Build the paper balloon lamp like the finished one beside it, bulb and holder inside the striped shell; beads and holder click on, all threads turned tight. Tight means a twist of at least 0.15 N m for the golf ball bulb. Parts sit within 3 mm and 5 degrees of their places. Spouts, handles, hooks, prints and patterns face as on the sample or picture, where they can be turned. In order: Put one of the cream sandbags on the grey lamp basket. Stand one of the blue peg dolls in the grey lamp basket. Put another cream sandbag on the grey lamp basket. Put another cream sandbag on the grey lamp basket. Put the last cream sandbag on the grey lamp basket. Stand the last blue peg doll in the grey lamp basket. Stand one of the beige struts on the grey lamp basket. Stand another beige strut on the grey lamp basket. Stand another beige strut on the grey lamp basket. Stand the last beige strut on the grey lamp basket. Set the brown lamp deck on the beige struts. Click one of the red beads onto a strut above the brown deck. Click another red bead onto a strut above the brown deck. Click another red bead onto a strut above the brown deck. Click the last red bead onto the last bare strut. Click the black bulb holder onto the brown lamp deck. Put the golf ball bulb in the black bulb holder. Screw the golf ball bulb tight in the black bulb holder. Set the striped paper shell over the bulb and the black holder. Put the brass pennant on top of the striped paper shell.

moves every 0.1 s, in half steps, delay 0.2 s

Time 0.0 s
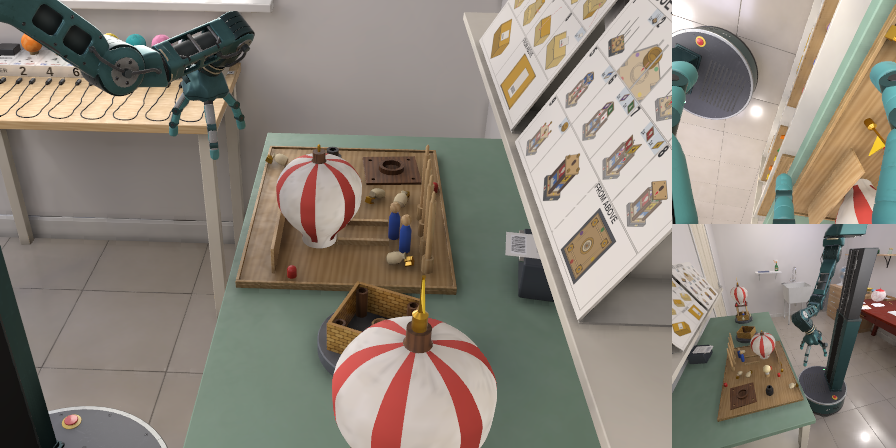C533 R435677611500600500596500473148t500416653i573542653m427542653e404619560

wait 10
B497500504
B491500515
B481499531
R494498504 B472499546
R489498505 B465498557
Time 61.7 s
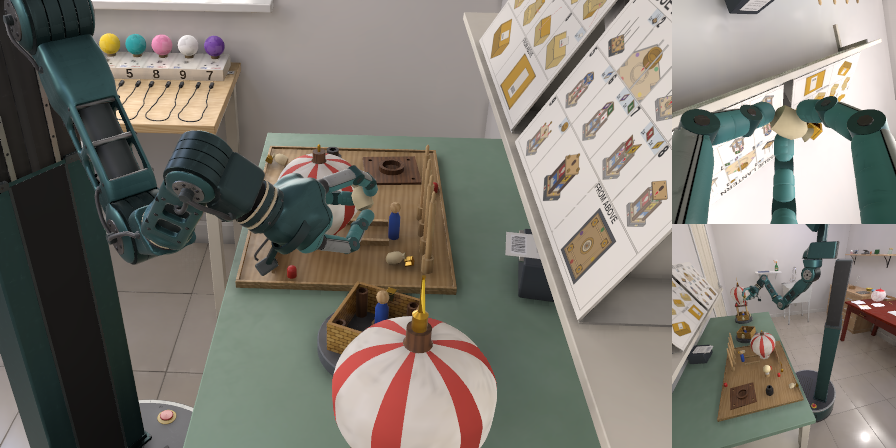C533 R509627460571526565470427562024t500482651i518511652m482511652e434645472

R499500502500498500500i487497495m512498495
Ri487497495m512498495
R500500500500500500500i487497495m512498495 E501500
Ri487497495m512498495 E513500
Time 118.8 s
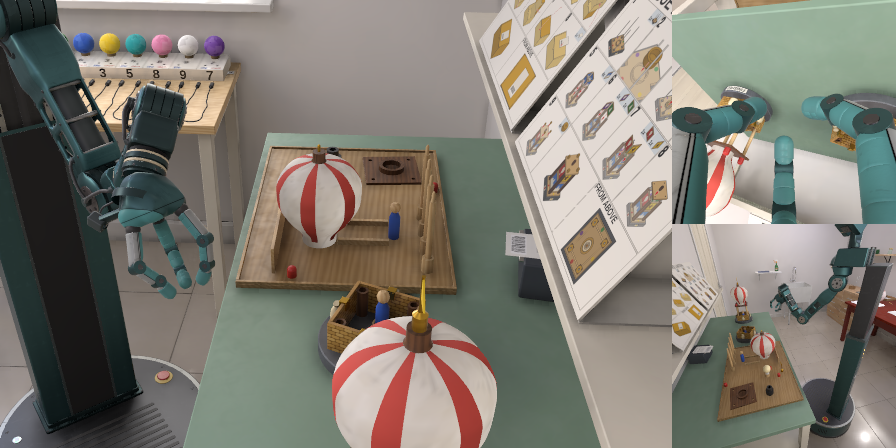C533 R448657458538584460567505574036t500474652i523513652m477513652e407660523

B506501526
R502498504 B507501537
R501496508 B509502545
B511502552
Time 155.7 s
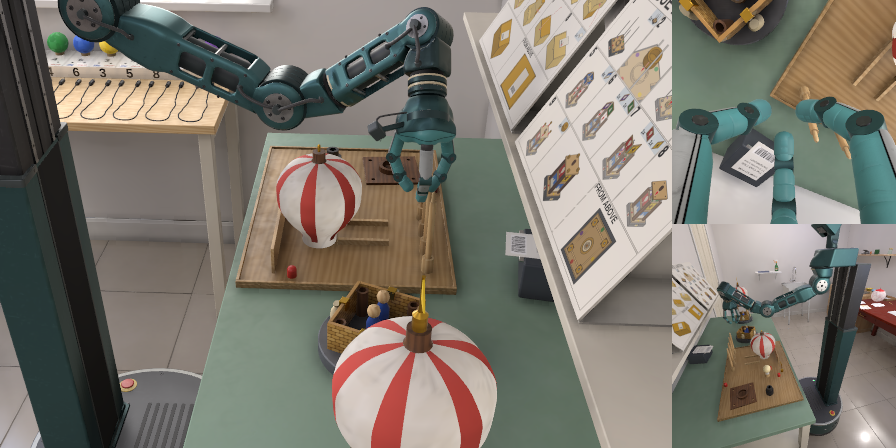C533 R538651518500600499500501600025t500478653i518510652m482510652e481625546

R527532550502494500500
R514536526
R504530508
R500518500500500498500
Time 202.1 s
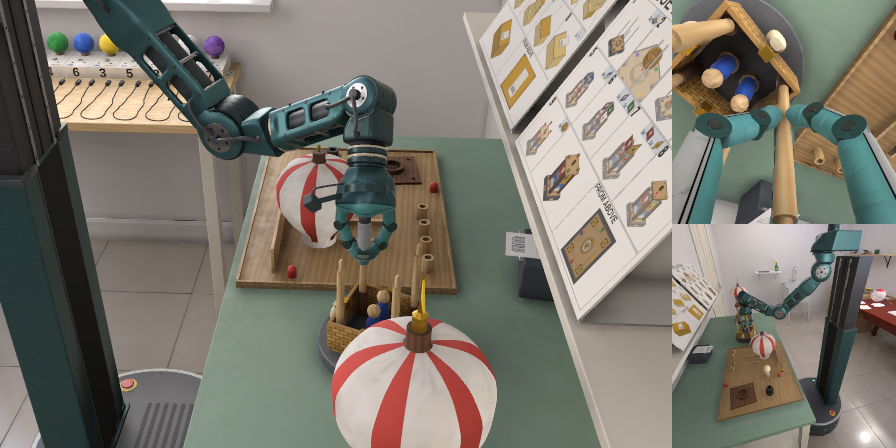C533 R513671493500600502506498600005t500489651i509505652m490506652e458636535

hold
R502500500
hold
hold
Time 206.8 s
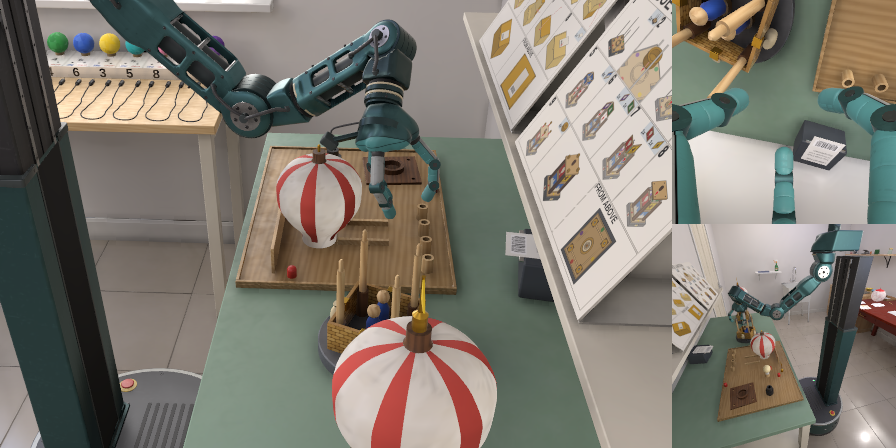C533 R533655511530594481554500584070t500456652i537522653m463521652e467630548

R577518577530538458500
R569518583538540462500
R561518589546544466500
R551518591550548471500
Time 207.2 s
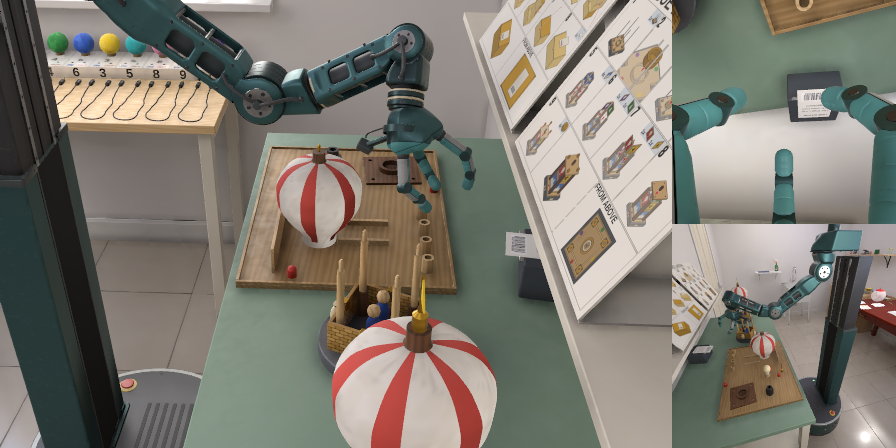C533 R550659527552585488571466562071t500456652i538522653m462522652e471626552

R537516590552552481500
R523516588554554489500
R509516588552556497500
R499516588552556507500
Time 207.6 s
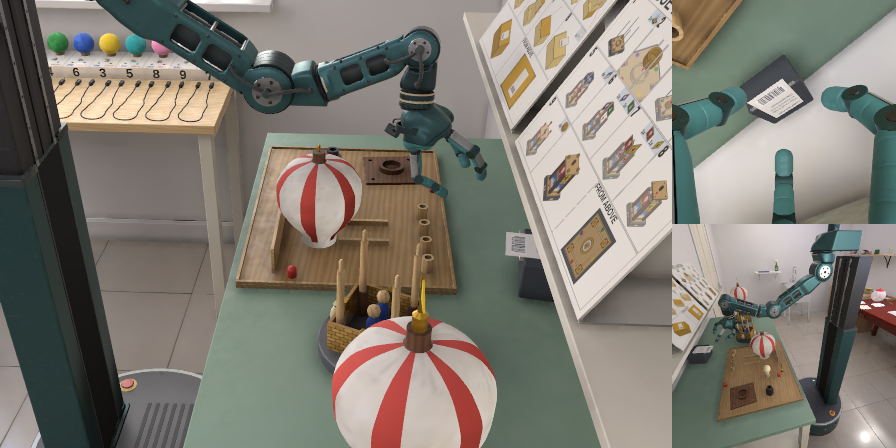C533 R559663545561579495578441520071t500456652i538522653m462522652e473624555

R487514588550556514500
R475516588546556522500
R461518588542556530500
R451516590538554536500
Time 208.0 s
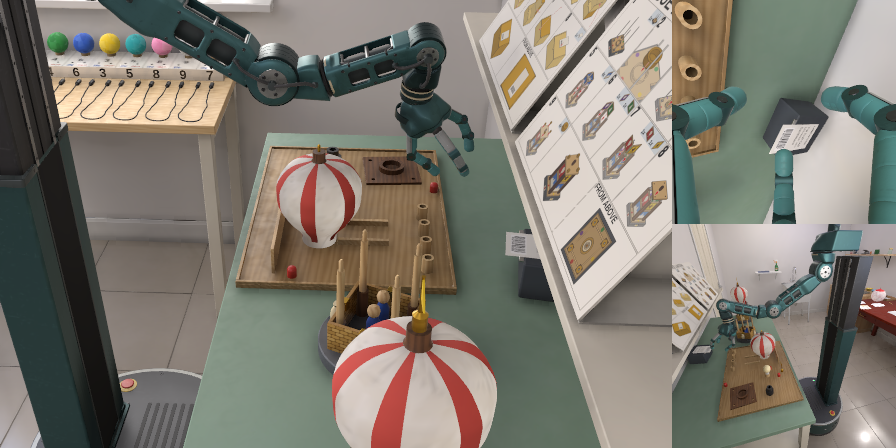C533 R556667567552585500578452459071t500456652i538522653m462522652e475622560

R439516585530552540500
R429516581522550542500
R421518573514550542500
R419520569508552540500
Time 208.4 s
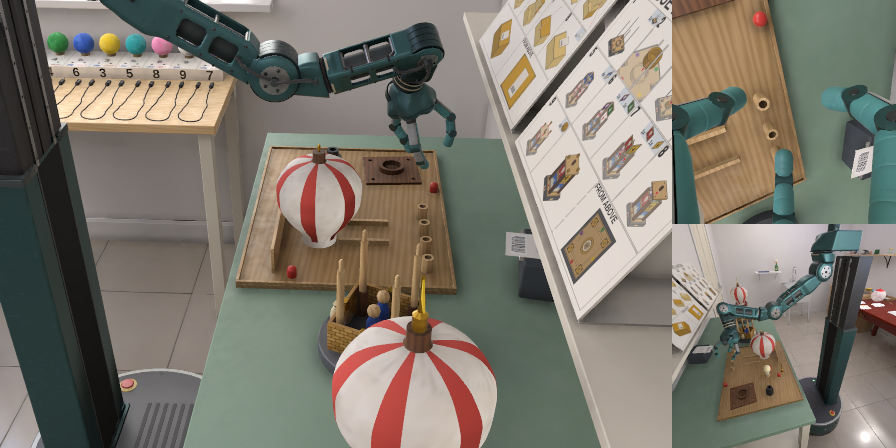C533 R543671586527596504563486423071t500456652i538522653m462522652e473623565

R429522565504558532500
R445526563500566524500
R467528560500570516500
R489526558500572508500
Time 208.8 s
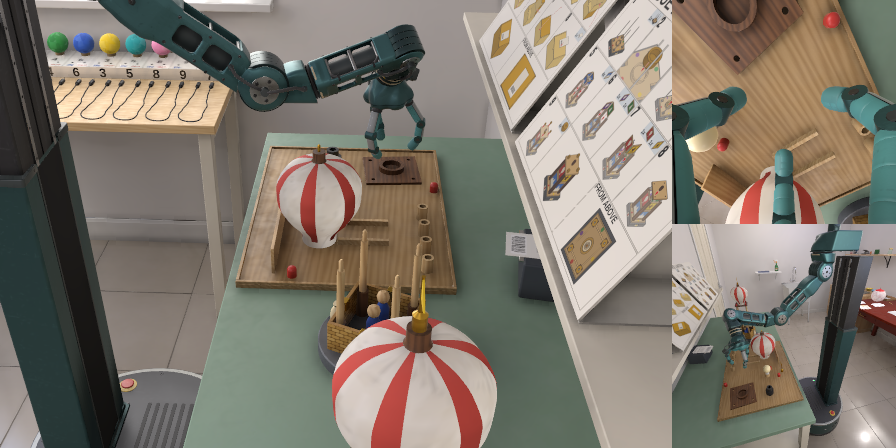C533 R529675599506600502532500405071t500456652i538522653m462522652e468630570

R507526556500574502500
R517528554500574500500
R525530556500574500500
R531534558500570500500
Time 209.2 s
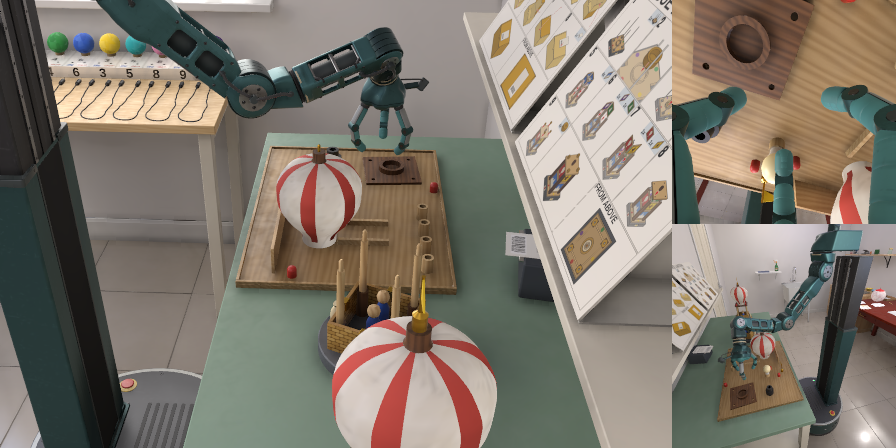C533 R527682613500600500471500404071t500456652i538522653m462522652e460636577

R531542552500560498500
R526550540500548498500
R516546522500528498500
R508536508500512498500
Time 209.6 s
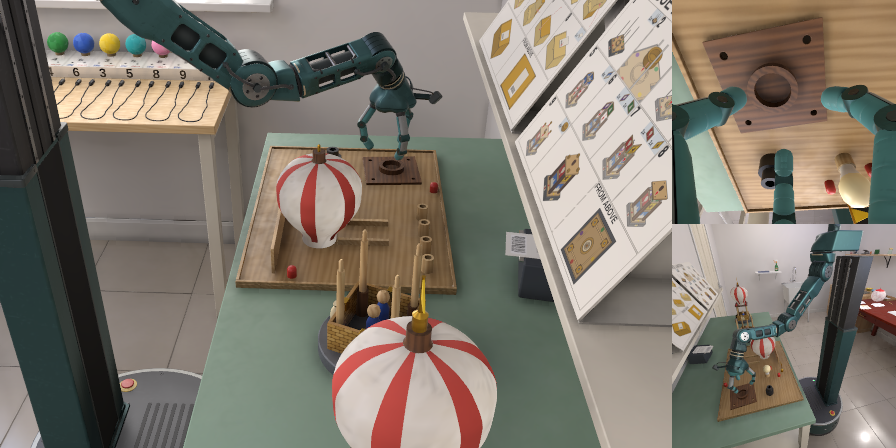C533 R533691624499600500432500427071t500456652i538522653m462522652e461633585

R502520500
hold
hold
hold
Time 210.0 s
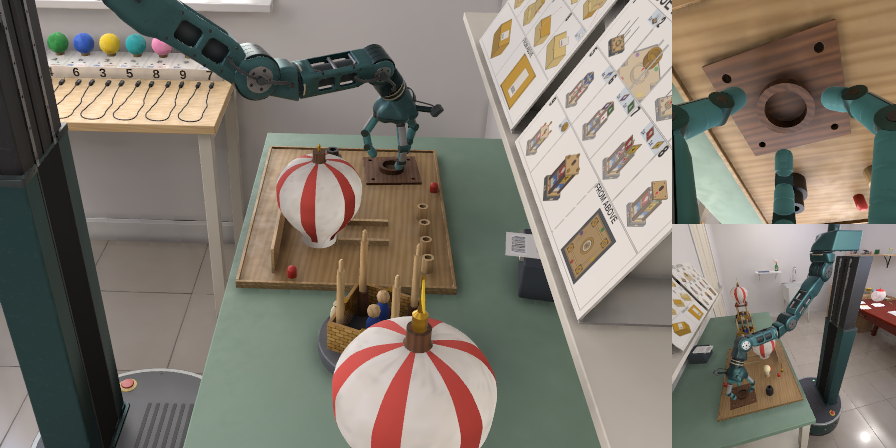C533 R534696625500600500428500431071t500456652i538522653m462522652e462632586

R500514500t500502500i497498500m503498500
R500526498t500508499i490494498m510494499
R498526498t500503500i496497499m504498500
R498522498t500499500i502501500m498501500
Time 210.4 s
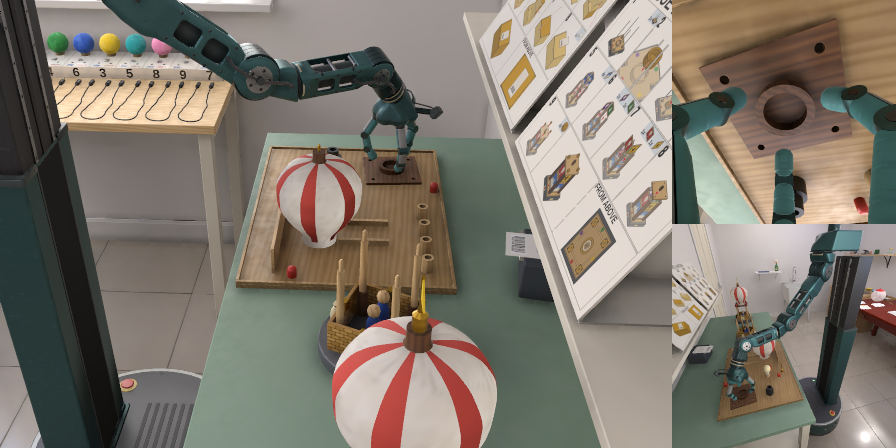C533 R534698625500600500428500430066t500458652i535520652m465520652e462631586

R498514500m495503501
hold
hold
Rt500503500i498499500m502499500
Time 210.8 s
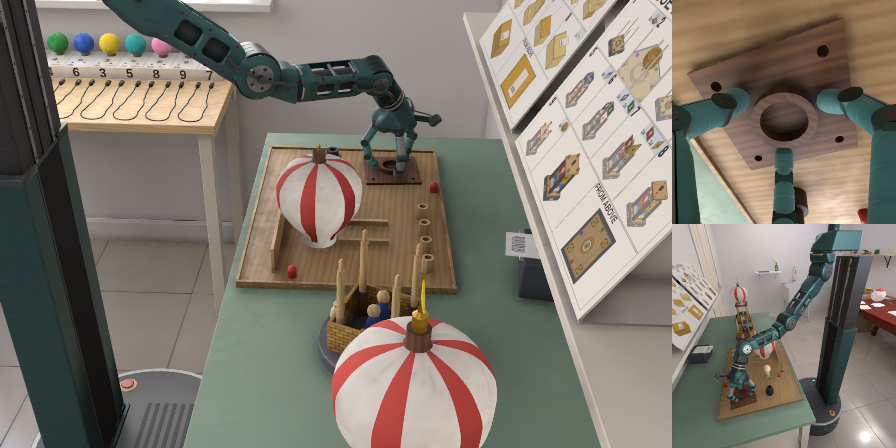C533 R534701625500600500428500431067t500457652i536521652m464521652e462631586

Rt500505500i496498500m504498500
hold
Rt500505500i496498500m504498500
Rt500505500i496498500m504498500
Ri496498500m504498500
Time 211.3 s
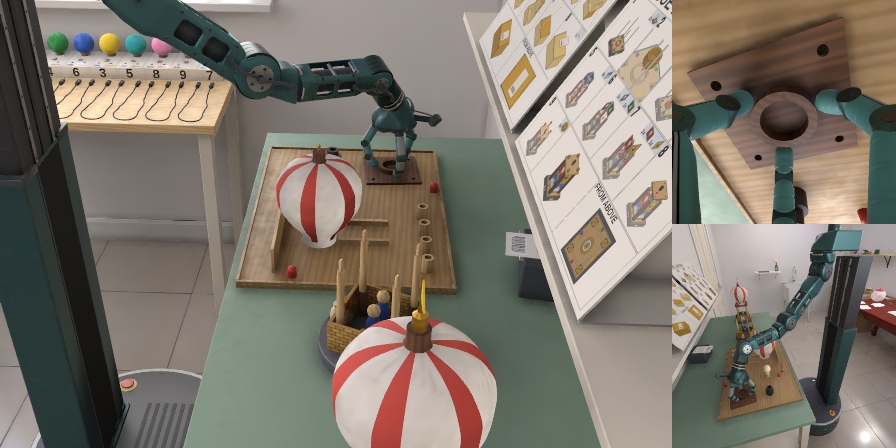C533 R534701625500600500428500430059t500463652i533519652m467519652e462631586

Rt500499500i496498500m504498500
Rt500499500i501500500m504498500
Rm501500500
Rt500509498i490494497m510494497
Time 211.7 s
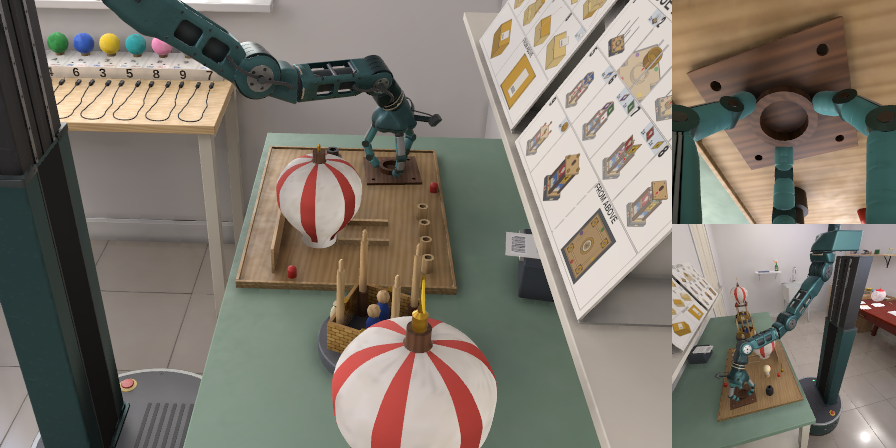C533 R534701625500600500428500430055t500463652i531518652m470517652e462631586

Rt500518494i479488492m519489492
Rt500524491i472484487m527485487
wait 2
R500482498t500521492
R500462492
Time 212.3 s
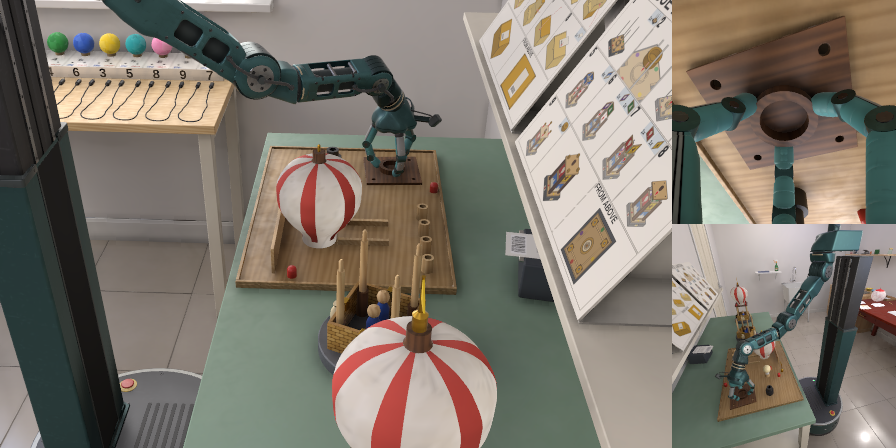C533 R534701625500600500428500430050t500466652i530517651m473516652e462631586

R498442472500502500500
R495430448500504500500
R491428426500506500500
R491432414500508500500
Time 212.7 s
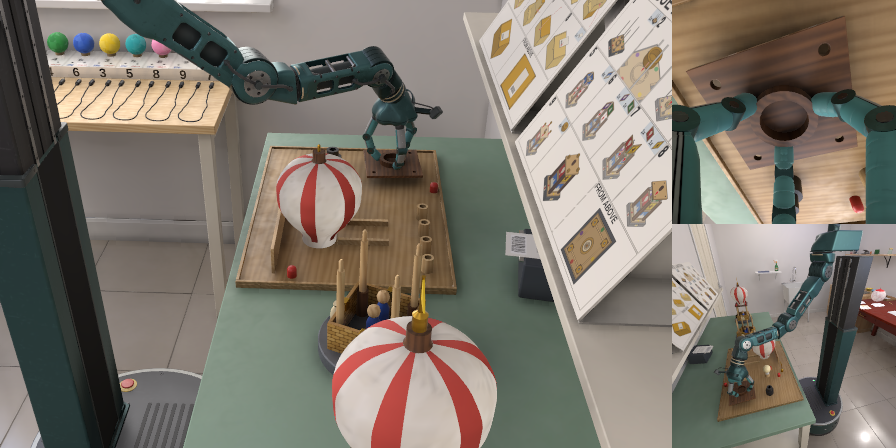C533 R534692621500600500428500431050t500466652i530517651m473516652e459636582

R491436408498508502500
R491438406498508502500
R491440408500508502500
R491440408500510502500
